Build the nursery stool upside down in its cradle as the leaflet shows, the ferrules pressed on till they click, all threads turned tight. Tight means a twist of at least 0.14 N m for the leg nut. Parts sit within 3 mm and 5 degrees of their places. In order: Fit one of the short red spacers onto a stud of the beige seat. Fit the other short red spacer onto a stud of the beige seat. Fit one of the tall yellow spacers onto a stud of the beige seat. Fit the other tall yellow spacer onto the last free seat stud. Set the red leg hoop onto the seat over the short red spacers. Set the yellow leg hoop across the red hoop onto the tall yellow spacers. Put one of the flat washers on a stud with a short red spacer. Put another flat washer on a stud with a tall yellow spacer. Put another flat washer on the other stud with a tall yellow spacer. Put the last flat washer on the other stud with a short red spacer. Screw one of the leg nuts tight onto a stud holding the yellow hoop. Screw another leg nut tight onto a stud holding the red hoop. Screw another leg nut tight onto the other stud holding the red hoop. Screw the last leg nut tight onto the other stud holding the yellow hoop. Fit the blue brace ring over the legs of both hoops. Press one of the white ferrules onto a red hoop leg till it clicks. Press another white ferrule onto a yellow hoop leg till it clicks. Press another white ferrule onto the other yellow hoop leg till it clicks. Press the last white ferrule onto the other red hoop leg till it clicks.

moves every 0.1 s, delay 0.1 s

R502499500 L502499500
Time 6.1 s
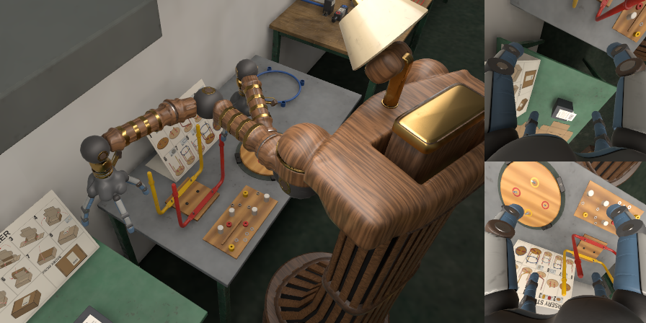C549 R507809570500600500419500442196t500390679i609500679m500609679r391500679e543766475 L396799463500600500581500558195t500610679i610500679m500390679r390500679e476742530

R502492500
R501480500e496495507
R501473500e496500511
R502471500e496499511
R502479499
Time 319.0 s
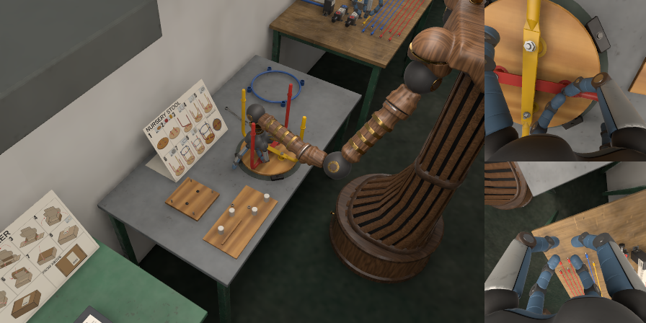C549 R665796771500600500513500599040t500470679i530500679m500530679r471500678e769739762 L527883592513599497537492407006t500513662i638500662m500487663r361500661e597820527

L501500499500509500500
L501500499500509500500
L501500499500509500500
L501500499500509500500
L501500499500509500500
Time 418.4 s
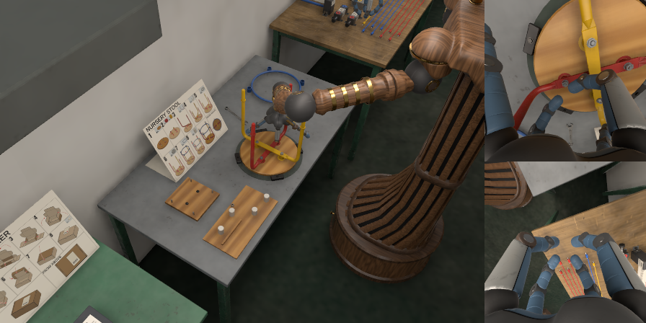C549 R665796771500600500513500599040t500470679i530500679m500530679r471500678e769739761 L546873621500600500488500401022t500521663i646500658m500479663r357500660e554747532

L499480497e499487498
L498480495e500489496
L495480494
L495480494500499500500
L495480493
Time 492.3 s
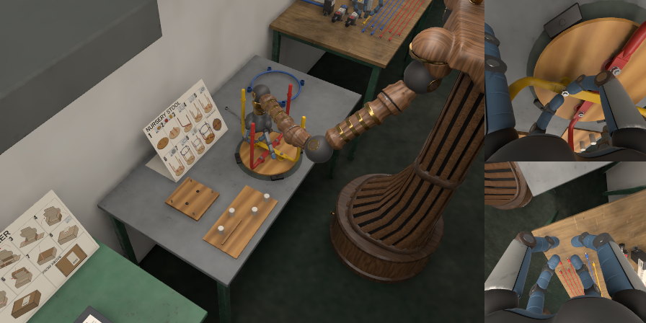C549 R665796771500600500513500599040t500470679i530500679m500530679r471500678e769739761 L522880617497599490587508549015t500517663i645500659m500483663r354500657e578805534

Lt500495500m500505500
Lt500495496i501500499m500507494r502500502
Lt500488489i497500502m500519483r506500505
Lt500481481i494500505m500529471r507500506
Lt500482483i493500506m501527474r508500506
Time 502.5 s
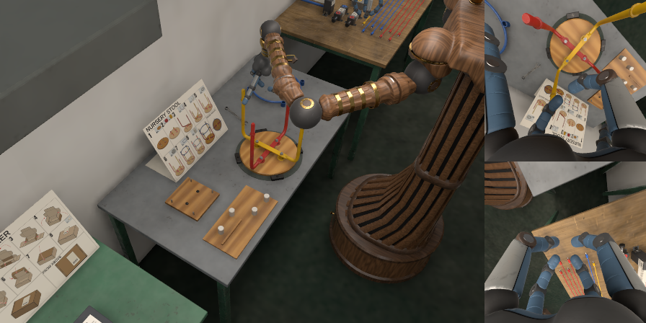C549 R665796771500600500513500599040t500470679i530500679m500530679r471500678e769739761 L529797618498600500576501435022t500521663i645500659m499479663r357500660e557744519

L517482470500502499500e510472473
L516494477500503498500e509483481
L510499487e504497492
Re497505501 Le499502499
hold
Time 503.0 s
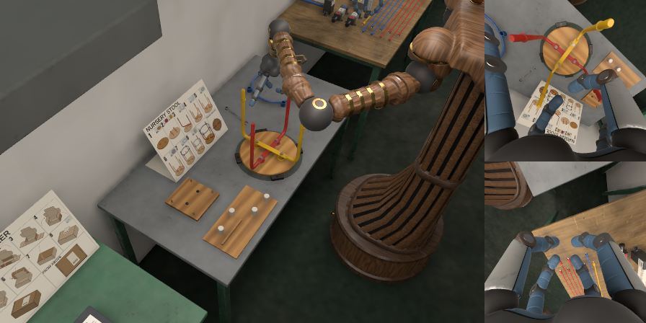C549 R666795771500600500513500599040t500470679i530500679m500530679r471500678e769738761 L537790606500600501574501433022t500521663i645500659m499479663r357500660e562733505

hold
B501500500
B508499500
B518498500
B526497500
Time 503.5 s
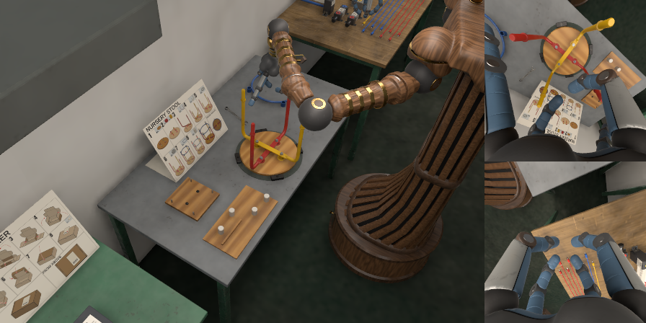C549 R664795772500600500513500599040t500470679i530500679m500530679r471500678e768740762 L535790607500600501574501433022t500521663i645500659m499479663r357500660e561733506

B527497499
B521497499
B510498500
L506495494500500501500
hold
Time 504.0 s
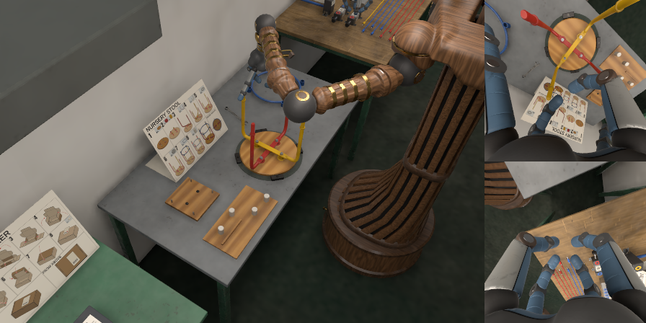C549 R655796780500600499513501599040t500470679i530500679m500530679r471500678e759740770 L526791616501600500574499433022t500521663i645500659m499479663r357500660e552733514

hold
hold
hold
hold
hold
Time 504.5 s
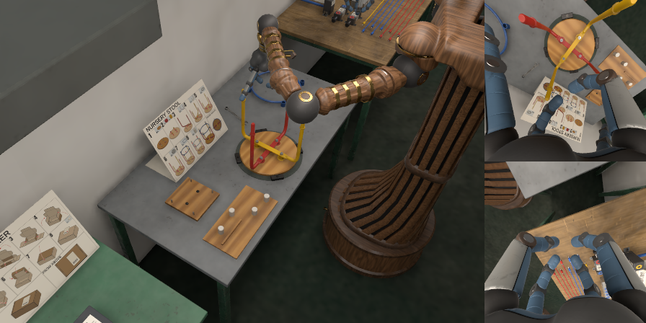C549 R656796779500600500513500599040t500470679i530500679m500530679r471500678e759740769 L527791615500600500574500433022t500521663i645500659m499479663r357500660e552733514

L503498497
hold
hold
Lt500511508i497500503m501489508r501500501
Lt500538519i485500510m501466516r513500509
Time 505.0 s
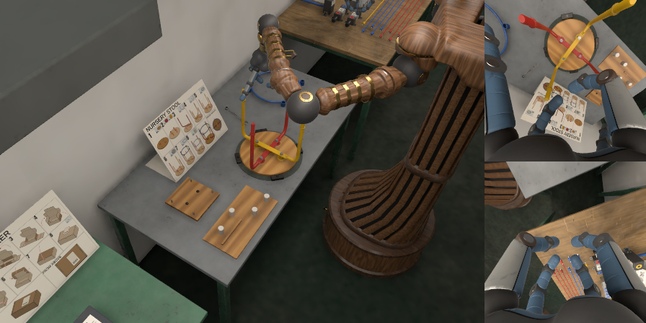C549 R656795779500600500513500599040t500470679i530500679m500530679r471500678e759740769 L527791615500600500574500433023t500521663i644500659m499479664r357500660e553733514

Lt500563518i474500516m500432518r526500516
Lt500566507i472500515m500428508r529500515
Lt500550497i480500508m500448498r520500509
Lm500473495r510500504
hold
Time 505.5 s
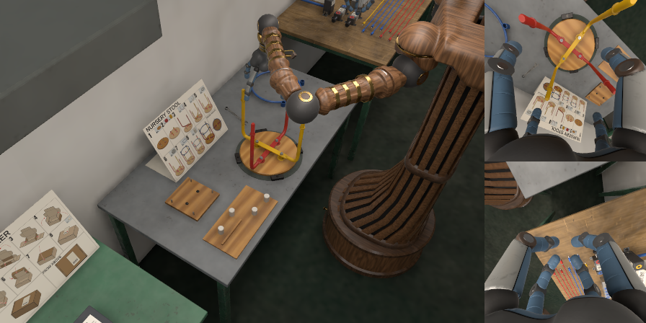C549 R656796779500600500513500599040t500470679i530500679m500530679r471500678e759740769 L527791615500600500574500433188t500604680i611500679m500397681r388500678e553733514

Lm500496499
R499500499t500498500i502500500m500502500r498500500 L500500501t500494500i497500500m500502500r504500501
R495503498500496500500 L499500510500502500500t500487500i492500500m500508500r509500500
R490507497500492500500 L498501521500504500500t500488500i488500500m500511500r512500500
R483514496500489500500 L496503530500506500500t500492500i489500500m500510500r511500500
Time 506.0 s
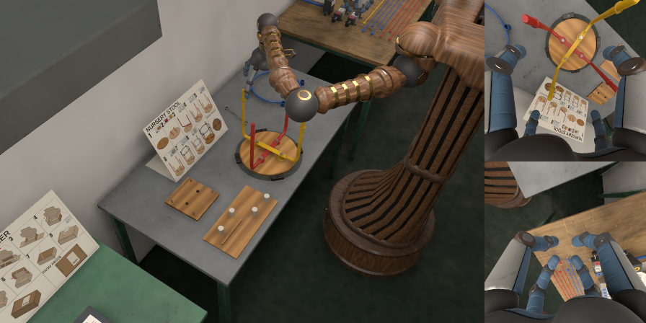C549 R654797779500600500509500600043t500468679i531500679m500531678r469500678e758740770 L526791618500600500573500431183t500600679i603500679m500397680r397500679e552733516

R478519495500486500500 L494505535500508500500t500495500i489500500m500510500r511500500
R476521495500484500500 L493505537500509500500t500496500i489500500m500510500r511500500e487499536
R476521494501484501500 L493505537501509501500t500496500i489500500m500510500r511500500
R476521493501484501500 L494505536501509501500t500494500i489500500m500510500r511500500
R476521493500484500500e474509505 L496507535501508501500t500493500i489500500m500510500r511500500
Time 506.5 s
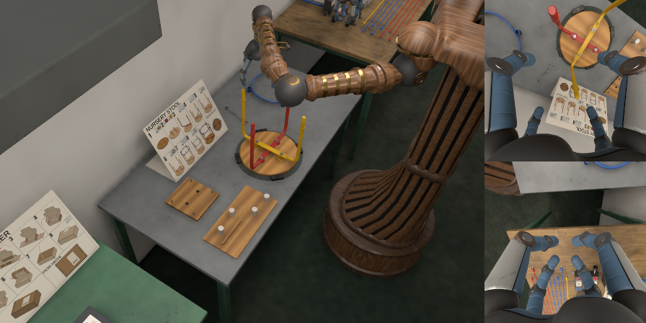C549 R641808776500600500481500598044t500468679i532500679m500532679r469500679e747745773 L522794639501600500561499421158t500591679i585500679m500413680r414500679e545733535

R475522493500483500500e471506505 L497511534501508501500t500492500i489500500m500510500r511500500
R474522494501483501500 L498517532500508501500t500492500i489500500m500510500r511500500
R474522494501484501500 L500521530500507501500t500492500i488500500m500511500r512500500
R476522494500484501500 L502523529501506501500t500491500i488500500m500511500r512500500
R475522493500483501500 L504526526501505500500t500491500i488500500m500511500r512500500e499513527
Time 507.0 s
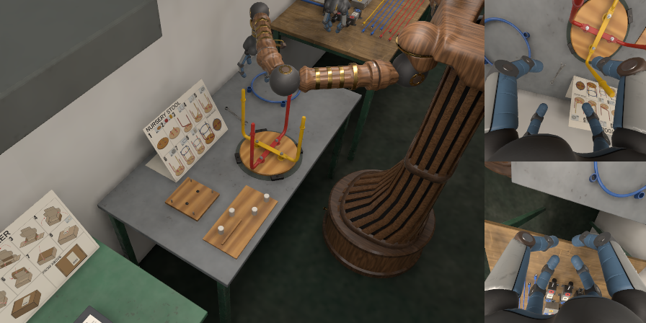C549 R627821774501600500451501587044t500468679i532500679m500532679r469500679e733750775 L521803657501600499549499413130t500578679i568500679m500429679r432500679e541737554

R475521493500483501500 L505528524501505500500t500491500i488500500m500512500r512500500e500513525
R475521494501484501500 L505528523501505501500t500489500i488500500m500512500r512500500e501515524
R475522494501484501500 L506529523501504501500t500488500i487500500m500513500r513500500e502517524
R475522493501484500500 L506530522501504501500t500488500i487500500m500513500r513500500e503518523
R475522493501484500500 L507531520501504501500t500487500i487500500m500514500r513500500e503517524
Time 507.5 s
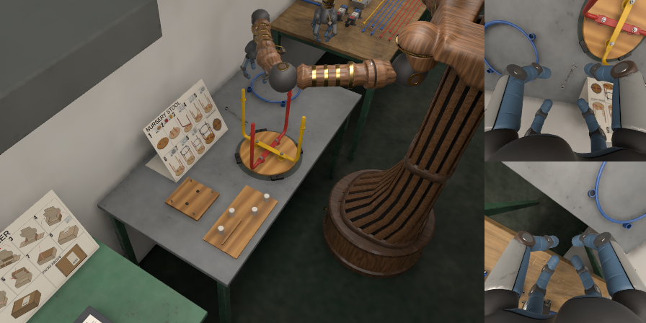C549 R613834771501600499425501567044t500468679i532500679m500532679r469500679e718756775 L523819672501600500540499408094t500561679i549500679m500447680r451500679e541745567

R475521494500483501500 L507530519501504500500t500487499i487500499m500514499r513500499e504517523
R475521494500483501500 L507530520501504500500t500487499i488500499m500514499r512500499e505517524
R475521494501484501500 L507531520500503501500t500487500i494500500m500506500r506500500e506516526
R475522493501484501500 L507531520501503501500t500488500i496500500m500505500r504500500e507518525
R475522493500484501500 L507530519501504501500t500495500i499500500m500502500r501500500e508518524
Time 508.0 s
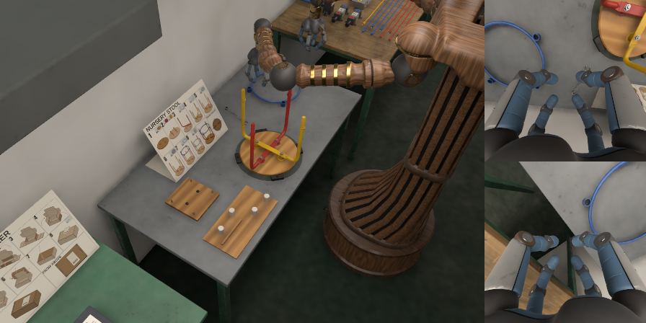C549 R598847768501600500408501539044t500468679i532500679m500532679r469500679e703760773 L527837684501600499533499406056t500540679i533500679m500464679r466500679e544754580

R475522494500484501500 L507531519501504500500t500494497i487500495m500515495r513500495e509517525
R475522494501483501500 L507531519501503500500t500498500i499500500m500503500r501500500e510517527
R475522493501483501500 L507531520501503501500t500496499i495500498m500505498r505500498e511517527
R475521493501484500500 L507531519501504501500t500487495i485500492m500515492r515500492e512517528
R475521494501484500500 L508531519501504501500t500499501i504500502m500497501r496500502e513516528
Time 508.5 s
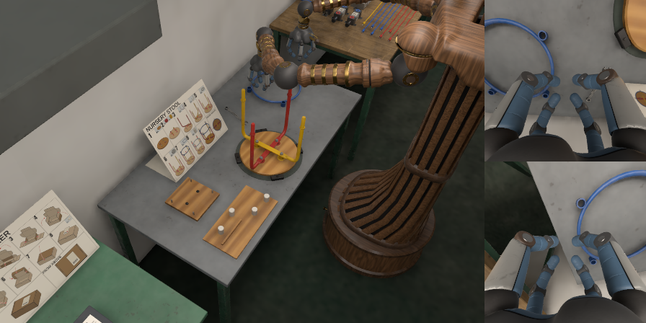C549 R584860765501600500400501508044t500468679i532500679m500532679r469500679e687765768 L530855695501600500527499404039t500532677i526500677m500473677r473500677e549762593

R476522494500484501500 L507530519501503501500t500497499i497500499m500504499r503500499
R478523494500486501500 L507531518500503501500t500506503i512500505m500489505r488500505
R483520495501489501500 L505528514501503501500
R488517496501492501500 L504523509501502500500t500504502
R495509497 L502512503
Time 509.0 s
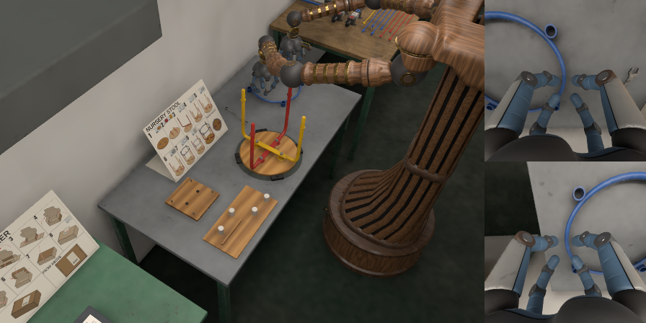C549 R572873763501600500402501481044t500468679i532500679m500532679r469500678e672770760 L533872705501600499521499402041t500531678i530500678m500470678r470500678e556771607

R499501498 L502503500
hold
hold
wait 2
R500499499 L500499498
R499498499
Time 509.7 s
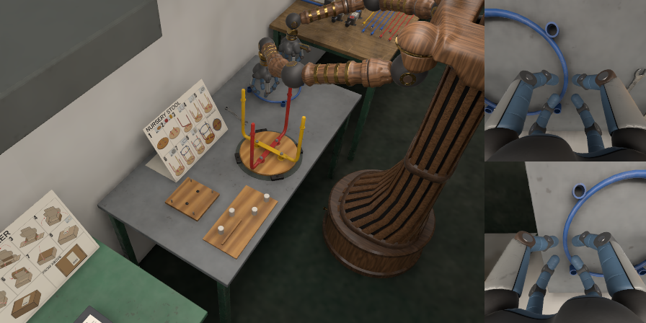C549 R571875763500600500402500480044t500468679i532500679m500532679r469500678e671772759 L534875706501600500520500402043t500532679i531500678m500469678r468500678e558773608

hold
L500498499
hold
hold
R501510498e493505494 L501510498
